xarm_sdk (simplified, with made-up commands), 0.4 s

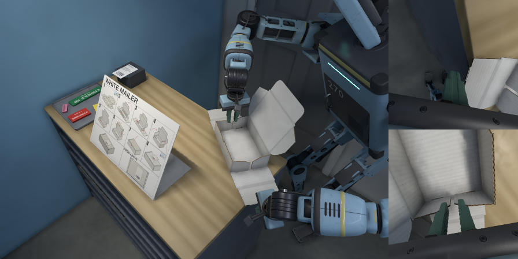R 506 -129 70, 0 -1 -100, 100 -2 0, 19. L 546 257 -3, -1 -44 -90, -4 -90 44, 0. Base. Camera 863 635 836, -17 -69 -71, -97 26 -2
right.set_servo_cartesian([506.3, -128.6, 70.0, 179.9, 0.5, 88.6])
right.set_gripper_position(150)
left.set_servo_cartesian([545.7, 256.6, -3.3, 153.8, -0.4, -2.4])
left.set_gripper_position(0)
base.move(0.0, 0.0, 0.0)

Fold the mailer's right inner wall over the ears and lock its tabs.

right.set_servo_cartesian([506.0, -130.2, 60.7, 180.3, 0.7, 88.7])
right.set_gripper_position(176)
left.set_servo_cartesian([545.7, 240.7, 7.2, 153.7, -0.5, -2.3])
base.move(0.0, 0.2, 0.0)
